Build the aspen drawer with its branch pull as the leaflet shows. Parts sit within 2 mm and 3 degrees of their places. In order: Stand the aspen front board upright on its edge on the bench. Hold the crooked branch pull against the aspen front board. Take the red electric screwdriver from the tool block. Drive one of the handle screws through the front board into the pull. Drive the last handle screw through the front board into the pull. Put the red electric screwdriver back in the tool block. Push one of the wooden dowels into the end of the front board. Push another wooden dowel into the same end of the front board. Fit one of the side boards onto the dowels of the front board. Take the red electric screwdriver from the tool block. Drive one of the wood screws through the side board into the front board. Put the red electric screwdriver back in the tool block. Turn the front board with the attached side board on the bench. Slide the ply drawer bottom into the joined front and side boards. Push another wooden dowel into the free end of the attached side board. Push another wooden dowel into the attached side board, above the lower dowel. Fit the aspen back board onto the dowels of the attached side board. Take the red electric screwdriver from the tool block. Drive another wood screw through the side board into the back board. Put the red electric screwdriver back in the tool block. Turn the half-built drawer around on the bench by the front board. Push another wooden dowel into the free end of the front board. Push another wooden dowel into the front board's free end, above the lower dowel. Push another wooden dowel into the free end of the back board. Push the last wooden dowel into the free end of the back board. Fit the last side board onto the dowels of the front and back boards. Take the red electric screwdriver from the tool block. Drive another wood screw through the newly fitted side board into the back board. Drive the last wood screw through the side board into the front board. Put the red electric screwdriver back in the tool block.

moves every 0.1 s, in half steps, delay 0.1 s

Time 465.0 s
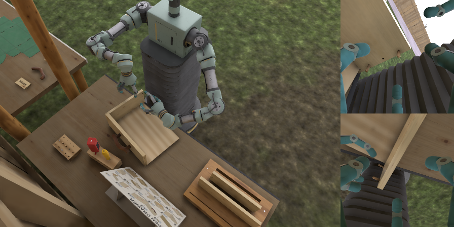C559 R439791471500600497436502577090t500447646i546527647m454526647e391749521 L463812471437508577496400507089t500553647i545474647m455474646e564779437

B505518499
B509531498
B512542498
B515552498
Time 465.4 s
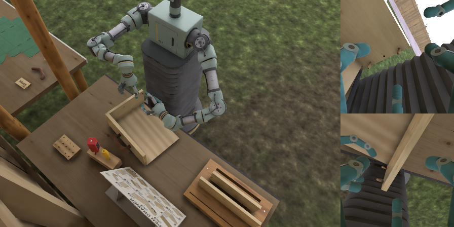C559 R442791468501600497436503577090t500447646i546527647m454526647e395749517 L466812468437509578495400507089t500553647i545474647m455474646e568779432

B516559498
R501496502500500500500 B517563497
R501496504 L503496503 B518564497
B518562497
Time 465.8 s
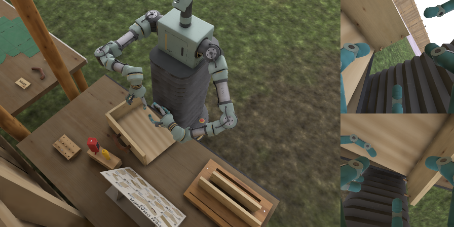C559 R456791448500600498437502577090t500447646i546527647m454526647e408749498 L480812448438508578496400507089t500553647i545474647m455474646e581779412

B516557498
B514550498
B512541498
B509530499
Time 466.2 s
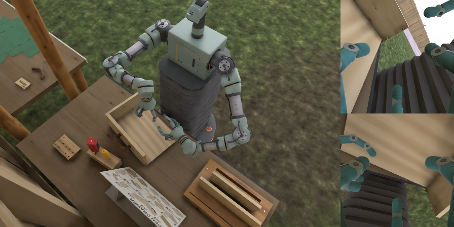C559 R469791428500600498437502578090t500447646i546527647m454526647e422749480 L494812428438508578496400507089t500553647i545474647m455474646e594779392

B505518500
hold
hold
hold
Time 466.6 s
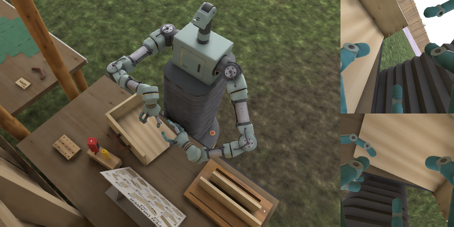C559 R474791421500600498438502578090t500447646i546527647m454526647e427749473 L498812421439508578496400507089t500553647i545474647m455474646e599779385

hold
hold
hold
hold
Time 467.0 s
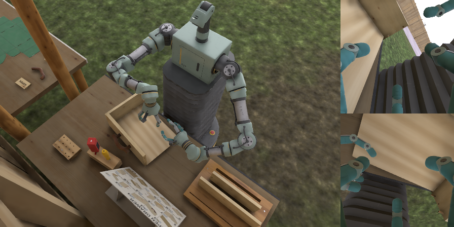C559 R474791422501600497437502578090t500447646i546527647m454526647e427749473 L498812422439508578496400507089t500553647i545474647m455474646e599779385

hold
hold
hold
hold
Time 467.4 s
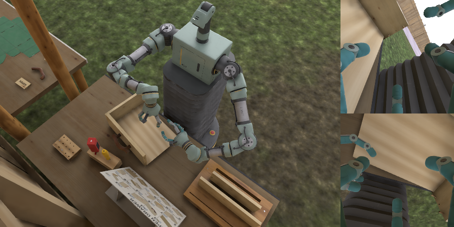C559 R474791422501600497437502578090t500447646i546527647m454526647e427749473 L498812421439508578496400507089t500553647i545474647m455474646e599779385

hold
L507490486499494493500
L516480469500488484500
L530464436498478470500
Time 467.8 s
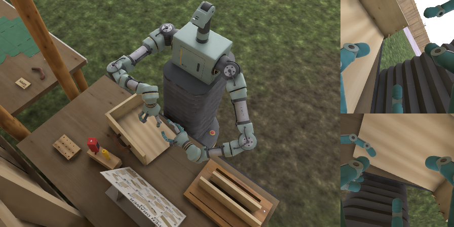C559 R474791422501600497438502578090t500447646i546527647m454526647e427749473 L498812420438509578494400507089t500553647i545474647m455474646e599779385

L544450409498468457500
L557440384496460446500
L565434372497456440500
L569432367496454436500
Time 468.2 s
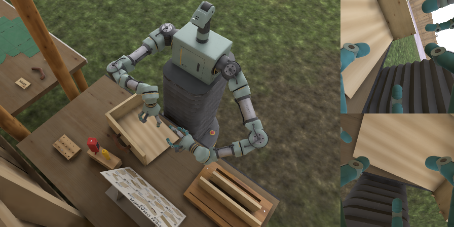C559 R474791422501600497437502578090t500447646i546527647m454526647e427749473 L504806407430524567472404505089t500553647i546474647m455474646e608768383

L572432367497452434500
L574434368497450434500
L580438368497450434500e542404507
L586444369496450433500
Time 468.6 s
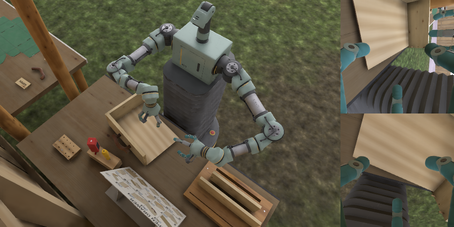C559 R474791422501600497438502578090t500447646i546527647m454526647e427749473 L515797386428549549442419496089t500553647i546474647m454474646e620751383

L588452369496450433500
L593460371495448434500
L595468371494448437500
L598478371494448437500
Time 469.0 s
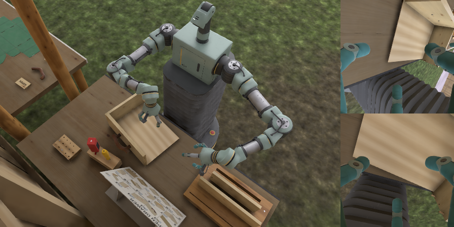C559 R474791422501600497438502578090t500447646i546527647m454526647e427749473 L529791365439573531421442480089t500553647i546474647m454474646e624739384

L599486373494448440500
L601494374494448440500
L603502377494448443500
L605510379494446443500
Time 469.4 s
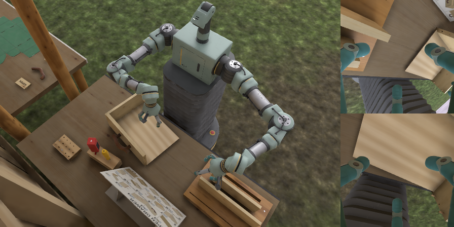C559 R474791422501600497438502578090t500447646i546527647m454526647e427749473 L544790345458589515415467459089t500553647i546474647m454474646e623734383

L606516380495446444500e443476475
L604522384494444445500e432474471
L599524391493446448500e421480467
L583522410495454457500
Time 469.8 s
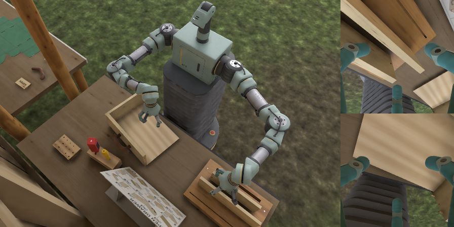C559 R474791422501600497438502578090t500447646i546527647m454526647e427749473 L561793327482598504424488436089t500553647i546474647m454474646e617730380

L563516432496466467500
L539508459498478478500
hold
hold
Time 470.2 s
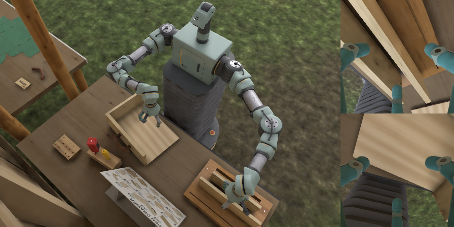C559 R474791422501600498438502578090t500447646i546527647m454526647e427749473 L571796315498600500436499423089t500553647i546474647m454474646e608729377

hold
hold
hold
L501512504
L501528507
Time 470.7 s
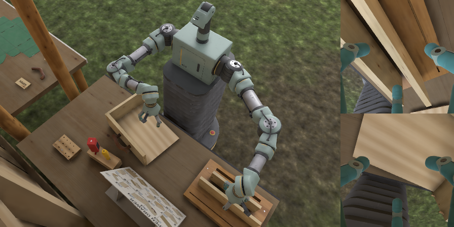C559 R474791422501600497438502578090t500447646i546527647m454526647e427749473 L571796315500600500437500423089t500553647i546474647m454474646e606729377

L502556509
L502580509497500500500
L504598507
L501606504
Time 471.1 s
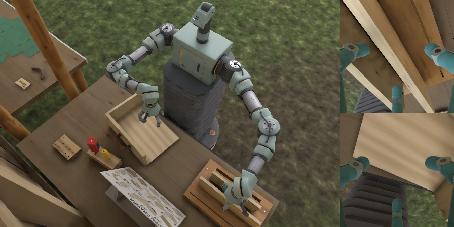C559 R474791422501600497438502578090t500447646i546527647m454526647e427749473 L572805315500600500437500423089t500553647i546474647m454474646e607732376

L501600504
L500588503
L498564501
L498544501
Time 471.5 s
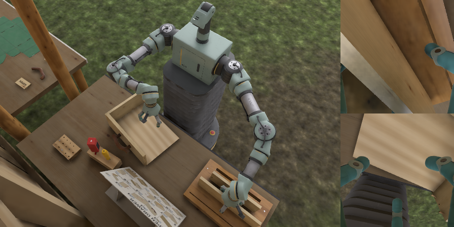C559 R474791422501600497437502578090t500447646i546527647m454526647e427749473 L572820315500600499437500423089t500553647i546474647m454474646e605740376

L497526500
L496516501
hold
hold
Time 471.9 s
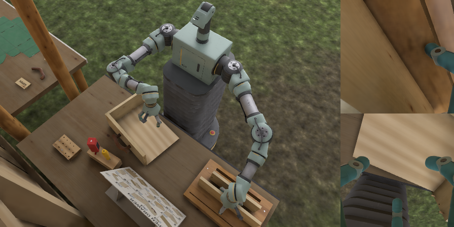C559 R474791422501600497437502578090t500447646i546527647m454526647e427749473 L571825315500600499437499423089t500553647i546474647m454474646e603743375

L500498503500500500500
hold
L501496504
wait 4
L501494504
hold
hold
hold
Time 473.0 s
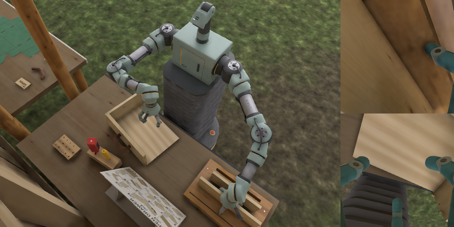C559 R474791422501600497438502578090t500447646i546527647m454526647e427749473 L571825315500600499437500423089t500553647i546474647m454474646e603743375

Lt500489500i492504500m508505500
Lt500469500i480512501m520512501
Lt500470501i484509504m516509504
Lt500461489i484509503m516509503
Lt500462482i482510500m517510500
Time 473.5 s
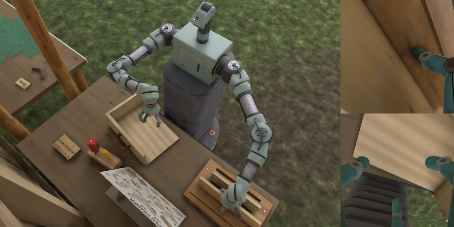C559 R474791422501600497437502578090t500447646i546527647m454526647e427749473 L571825315500600499437500423052t500528647i532482648m468482648e603743375

Lt500464479i481511497m519511497
Lt500469479i479514494m520514495
Lt500470479i483517493m517517494
Li489518495m510518495
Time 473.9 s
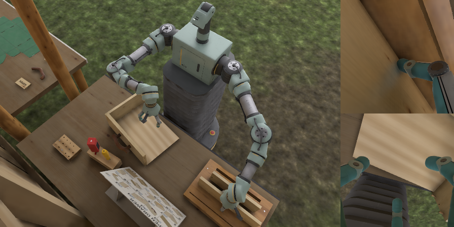C559 R474791422501600498438502578090t500447646i546527647m454526647e427749473 L571825315500600499437499423023t500507642i518482650m481482650e603743375

Lt500472479i496518497m505518497
Li498518497m502518497
Li500518497m500517497
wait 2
R490498516 L504492507
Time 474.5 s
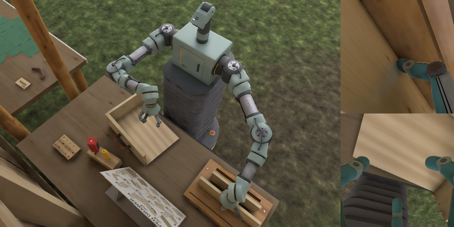C559 R474791422501600497438502578090t500447646i546527647m454526647e427749473 L571825315499600499437499423021t500507643i516482651m483482651e603743375

R480498532 L504486507
R461500559 L504476507
R444502583 L504464507
R431504602501500502500 L502448509
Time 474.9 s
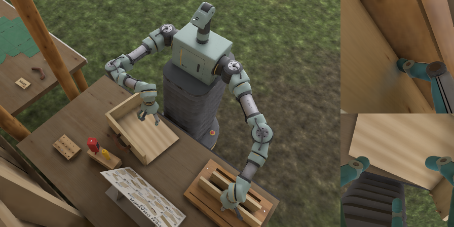C559 R471791426501600497437502578090t500447646i546527647m454526647e424749476 L571824314499600499437499423021t500507643i516482651m483482651e603743376

R423504614504498502500 L502436509
R420506616505496503500 L499422508502502499500
R420508619505494503500e448512616 L495418512502506499500
R420512619504494502500 L476424525503518497500
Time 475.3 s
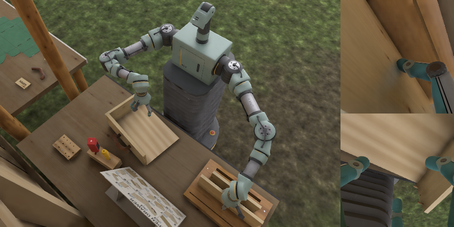C559 R459792442500600499437501577090t500447646i546527647m454526647e414749491 L571816315499600499436499423021t500507643i516482651m483482651e605739376

R421516618504494502500 L453434537504532499500
R424522615503494500500 L424452556506550498500
R428526610502496499500 L406466571506564498500
R442524593 L399478585507572496500
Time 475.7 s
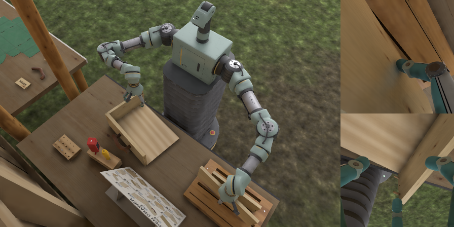C559 R448795459499600500434499575090t500447646i546527647m454526647e408752511 L564807320500600501425501434022t500506643i516481651m483481651e606734376

R457520573499498498500 L399482592507576496500
R474512547 L406486597507578496500
L415488597507580496500
L424490603507580496500
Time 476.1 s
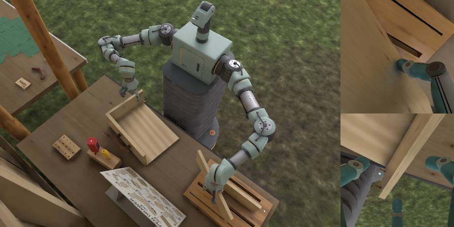C559 R441798469500600500433500575090t500447646i546527647m454526647e406755527 L549805333503600503405504468022t500506643i516481651m483481651e602731375

L429494606507578496500
L438494609507578496500
L443494610507578496500
L450496612507578496500
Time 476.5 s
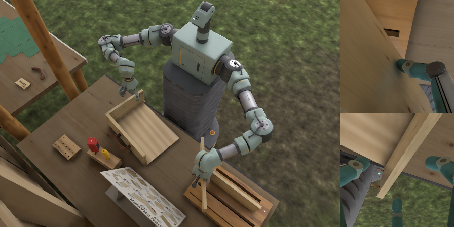C559 R441798470500600500433500574090t500447646i546527647m454526647e406755529 L539805348507600505401507509022t500506643i516481651m483481651e598729374

L454498614507578496500
L457500614507580496500
L459500613507580496500
L461500613509580498500
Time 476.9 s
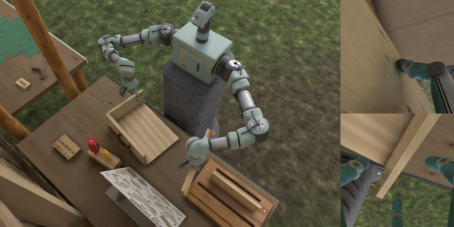C559 R441798470500600500433500575090t500447646i546527647m454526647e406755529 L532806365511599504413508548022t500506643i516481651m483481651e593727374

L464500613509578498500e442486496
L464502613509578498500
L466504615508578501500
L466506615508578501500
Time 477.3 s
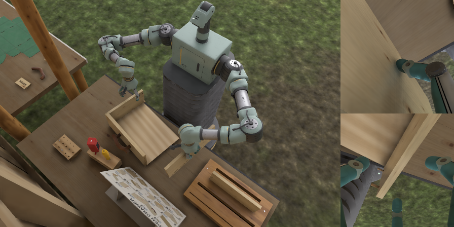C559 R441798470500600500433500575090t500447646i546527647m454526647e406755529 L526806381514599503439506579022t500506643i516481651m483481651e586725373

L464508616510578502500
L463508617510578502500
L461508619508578504500
L462510620509578505500
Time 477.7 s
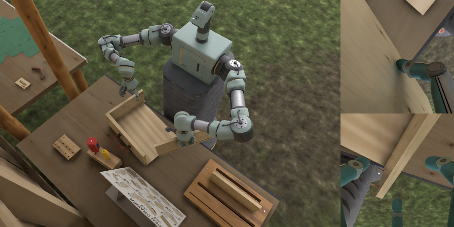C559 R441798470500600500433500575090t500447646i546527647m454526647e406755529 L520808398514599502475502597022t500506643i516481651m483481651e575725373

L463512624508578506500
L461514629509578508500
L460514633508578509500
L458514637509578511500
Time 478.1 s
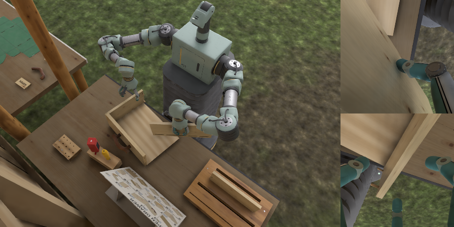C559 R441798470500600500433500575090t500447646i546527647m454526647e406755529 L514811417512599500516498599022t500506643i516481651m483481651e560726375

L459516641507578512500
L459518641509574514500
L461520634506570513500
L463522612506556510500
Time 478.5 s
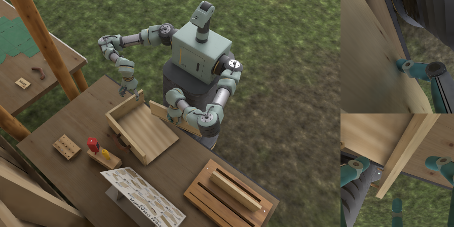C559 R440798470500600500433500575090t500447646i546527647m454526647e406755529 L508814437506600500553496585022t500506643i516481651m483481651e541729381

L464526582505542509500
L469532547
L470534520501514504500
L473536505
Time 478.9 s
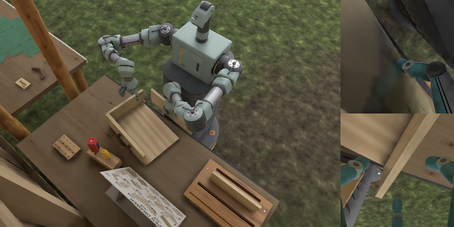C559 R440798470500600500433500575090t500447646i546527647m454526647e406755529 L502818450502600502570497571022t500506643i516481651m483481651e527733388

L475534498
L479528497501500502500
L485520497
L493512498
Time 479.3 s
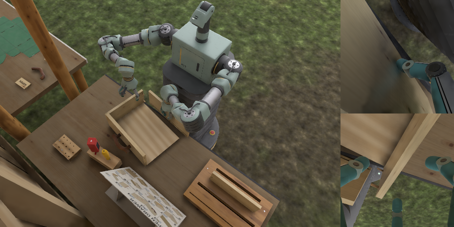C559 R440798470500600500433500575090t500447646i546527647m454526647e406755529 L498824450502600502572497570022t500506643i516481651m483481651e524737390

hold
hold
hold
hold
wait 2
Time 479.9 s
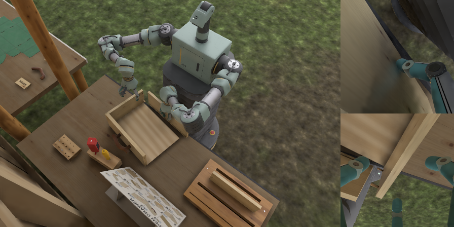C559 R440798470500600500433500575090t500447646i546527647m454526647e406755529 L497825449501600502571497570022t500506643i516481651m483481651e524739390

R506496498 L503496497
hold
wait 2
L503496500
hold
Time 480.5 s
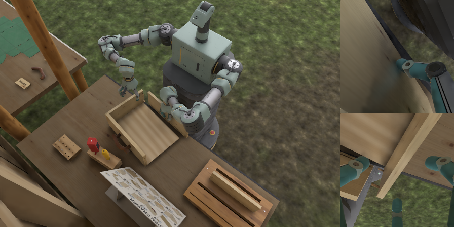C559 R441798470500600500433500575090t500447646i546527647m454526647e406755528 L497825449501600502571497570022t500506643i516481651m483481651e525739390

hold
R500512503t500508500i494496500m507496500
R497528505t500512500i490494500m510494500
R494560508t500512500i490494500m510494500 L503496500
R494586508t500512500i490494500m510494500e523582525
R498610507t500512500i489494500m510494500
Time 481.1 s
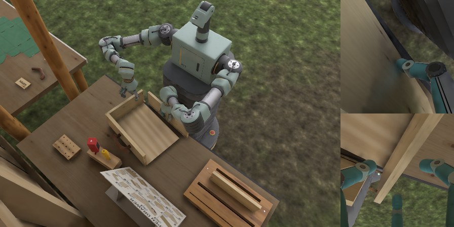C559 R440803471500600500433500575069t500458647i537522647m463521647e406758530 L497825449501600502571497570022t500506643i516481651m483481651e525739390

R501620504t500512500i489494500m511494500
R503610503t500512500i489494500m511494500
R504592502t500512500i489494500m511494500
R503568500t500512500i489493500m511494500
